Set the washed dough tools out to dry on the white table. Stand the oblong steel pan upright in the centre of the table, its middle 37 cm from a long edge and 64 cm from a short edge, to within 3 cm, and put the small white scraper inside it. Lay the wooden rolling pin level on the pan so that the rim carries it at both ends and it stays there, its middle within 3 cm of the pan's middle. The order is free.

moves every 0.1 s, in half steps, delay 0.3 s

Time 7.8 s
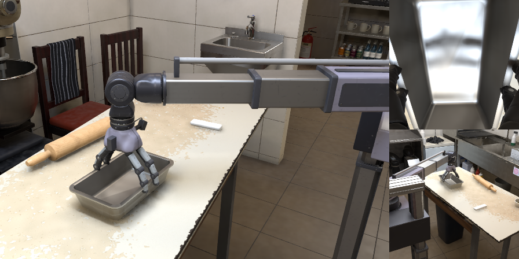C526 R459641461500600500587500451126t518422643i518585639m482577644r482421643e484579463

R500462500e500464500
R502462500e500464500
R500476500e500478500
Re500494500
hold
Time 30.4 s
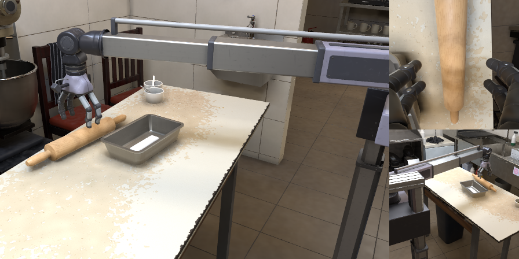C526 R413629529500600500415500552094t518445646i518555647m482555647r482445646e438568524

R500554500e500546500
R500558500e500548500
R500554500e500546500
R500544500e500544500
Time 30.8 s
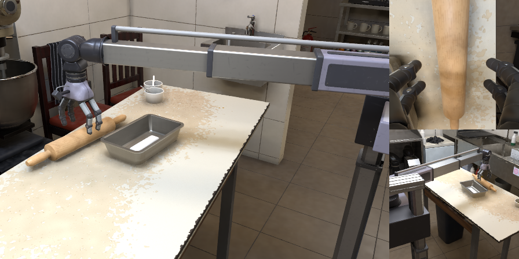C526 R413636529500600500415500552094t518445646i518555647m482555647r482445646e438573524

R500526500e500526500
hold
hold
hold
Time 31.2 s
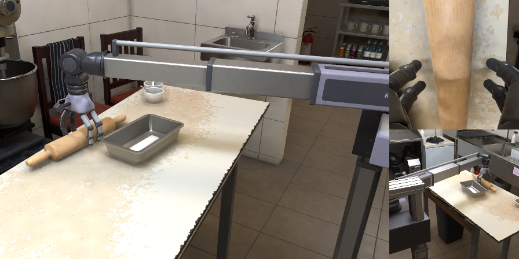C526 R413646529500600500415500552094t518445646i518555647m482555647r482445646e438585524

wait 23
Rt500508500i500498500m500498500r500503500
Rt500513500i500492500m500492500r500509500
Rt500514500i500488500m500488500r500513500
Rt500507500i500488500m500488500r500513500
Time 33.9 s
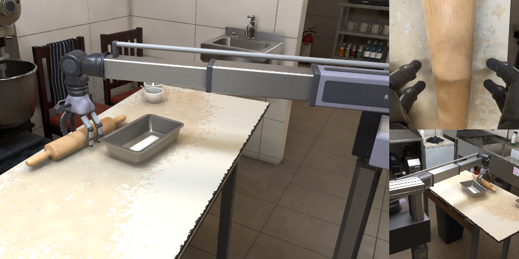C526 R413646529500600500415500552094t518445646i518555647m482555647r482445646e438584524

Ri500488500m500488500r500512500
Rt500501500i500488500m500488500r500512500
Rt500503500i500488500m500488500r500512500
Rt500509500i500489500m500489500r500499500
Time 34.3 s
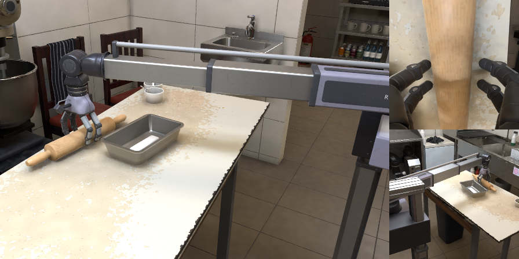C526 R413646529500600500415500552067t518459646i518543647m482543647r482459646e438584524

Rt500512500i500499500m500495500
Rt500501500i500498499m500498499r500503499
Rt500509498i500483496m500484496r500519497
Rt500520494i500468489m500469489r500534490
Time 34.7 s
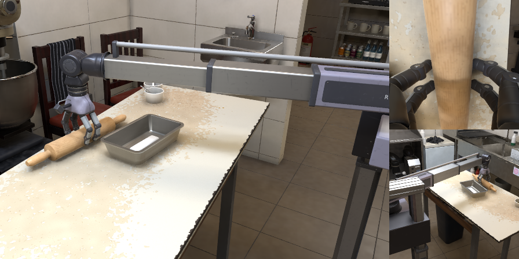C526 R413646529500600500415500552052t518464647i518532647m482532647r482463647e438584524

Rt500528491i500460483m500460483r500542484
Ri500461484m500461484r500541485
R500498500m500462484
R500490500e500490502
R500474500e500474502
R500456500e500462502
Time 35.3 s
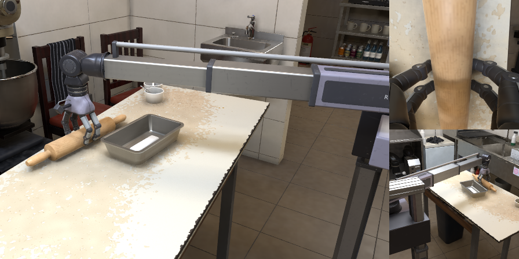C526 R413646529500600500415500552049t518465646i518530646m482530646r482465646e438584524

R500440500e500454500
R500434500e500452500
R502436500e500454500
R502438498e500454500
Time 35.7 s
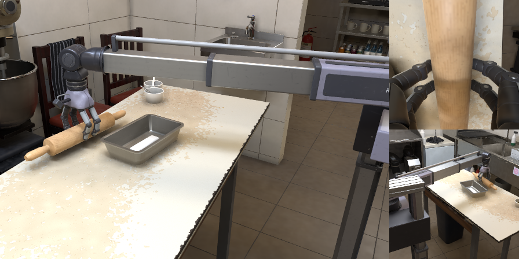C526 R413640529500600500415500552049t518465646i518530646m482530646r482465646e438580524

R502446500e500454500
R500460500e498464502
R500480500e498484502
hold
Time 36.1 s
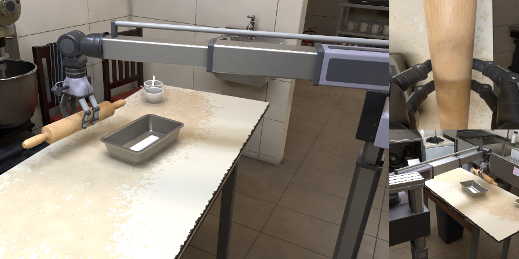C526 R413630529500600500415500552049t518465646i518530646m482530646r482465646e438570524

hold
R522500500
R549498499
R578498499
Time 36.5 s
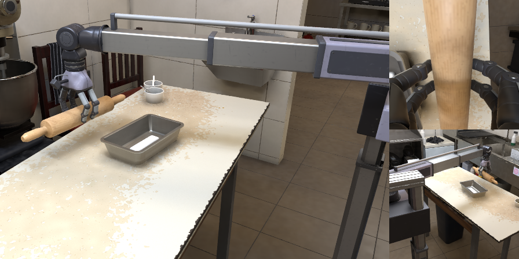C526 R413626529500600500415500552049t518465646i518530646m482530646r482465646e438565524

R592498498
R606498498
R611498497
R613500498
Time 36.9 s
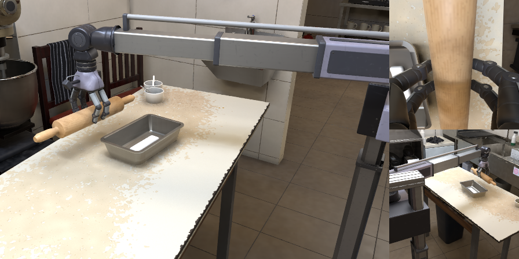C526 R424626528500600500415500552049t518465646i518530646m482530646r482465646e446565523

R611500497
R600500499
R588498499
R565500501500498498500
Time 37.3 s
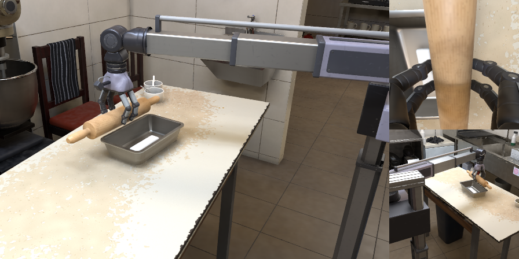C526 R447626528500600500415500552049t518465646i518530646m482530646r482465646e469565523

R547500499
R523500498
R508500500
hold
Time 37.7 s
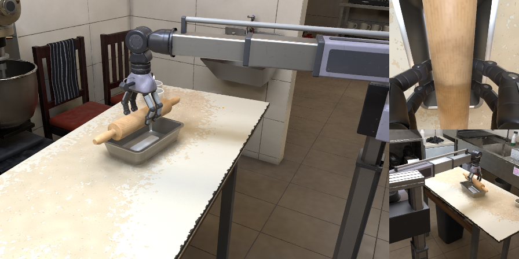C526 R463626528500600500414500551049t518465646i518530646m482530646r482465646e487565522

hold
hold
hold
hold
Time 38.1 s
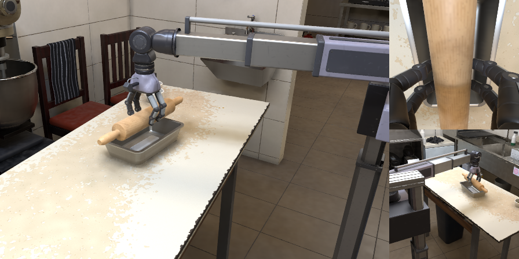C526 R465626528501600501414500551049t518465646i518530646m482530646r482465646e490565522

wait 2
R500504498e502508500
R500514498e502518500
R500526500e502528502
R500526500e502530502
R500516500e502518502
Re502506500
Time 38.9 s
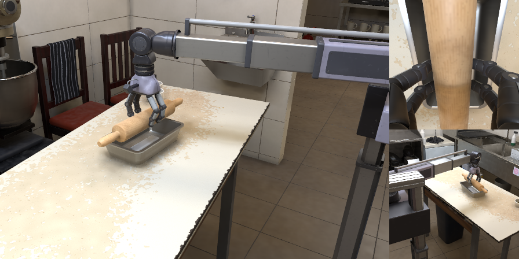C526 R465628528501600500414500551049t518465646i518530646m482530646r482465646e490566522

hold
hold
R500502500t500515497i500477494m500478494r500524494
Rt500501500i500498500m500498500r500502500
Rt500499500i500501500m500501500r500499500
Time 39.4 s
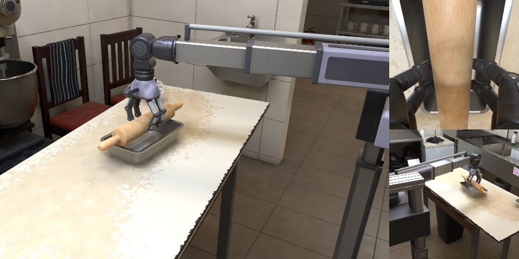C526 R465631528500600500414500551049t518466646i518530646m482530646r482465646e490570522

R500502500t500499500i500501500m500501500r500499500
Rt500498500i500501500m500501500r500499500
Rt500498500i500502500m500502500r500498500
Rt500492500i500511500m500511500r500492500
Rt500489500i500516500m500516500r500488500
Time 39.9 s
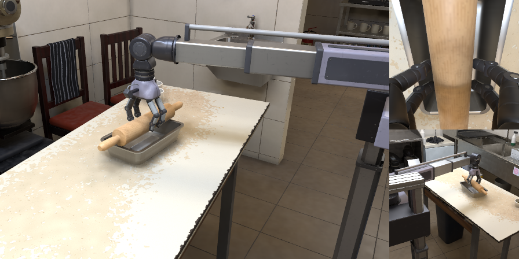C526 R465631528500600500414500551053t518463646i518533646m482532646r482463646e490570522

Rt500492500i500512500m500512500r500491500
hold
Rr500499500
hold
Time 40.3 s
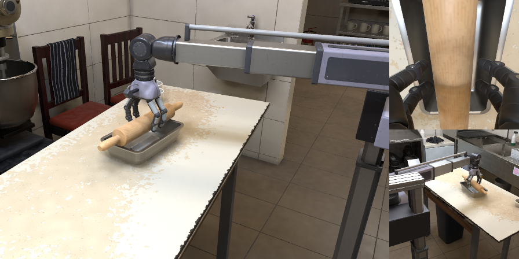C526 R465631528501600500414500551075t518454646i518545647m482544647r482454646e490570522

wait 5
R500496500
R500486500e502486502
R500470500e502472502
R500456500e502458502
R500444500e502452502
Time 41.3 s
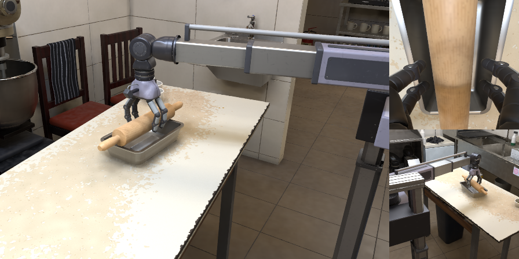C526 R465631528501600500414500551079t518452646i518548646m482547646r482452646e490570522

R500438500e502454502
R500440500e502454502
R500440500e502454502
R500440500e502454502
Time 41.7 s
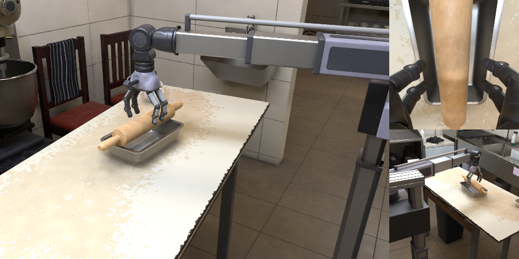C526 R465623528501600500414500551079t518452646i518548646m482547646r482452646e490562522

R500440500e502454502
R500442500e502454502
R500448500e502454502
R500462500e502462500
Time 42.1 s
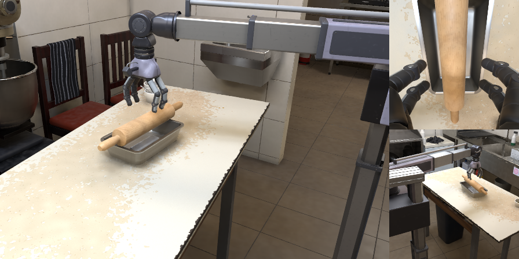C526 R465613528501600500414500551079t518452646i518548646m482547646r482452646e490552522

hold
hold
hold
hold
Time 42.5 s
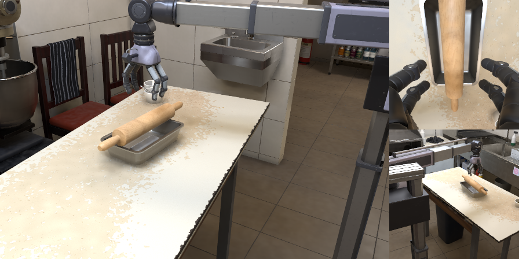C526 R465604528501600500414500551079t518452646i518548646m482547646r482452646e490542522

hold
hold
hold
hold
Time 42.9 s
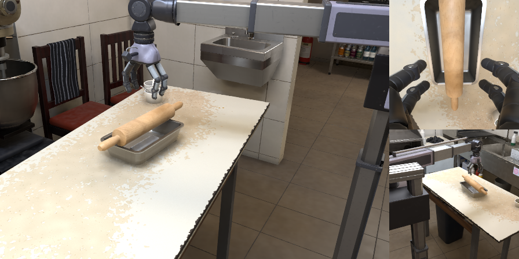C526 R465604528501600500414500551079t518452646i518548646m482547646r482452646e490542522

hold
hold
hold
hold
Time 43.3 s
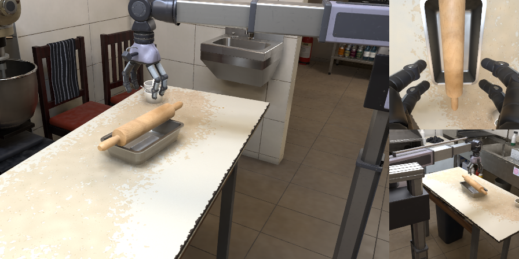C526 R465604528501600500414500551079t518452646i518548646m482547646r482452646e490542522

hold
hold
hold
hold
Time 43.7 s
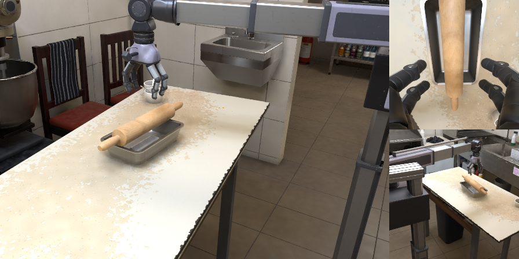C526 R465604528501600500414500551079t518452646i518548646m482547646r482452646e490542522

done
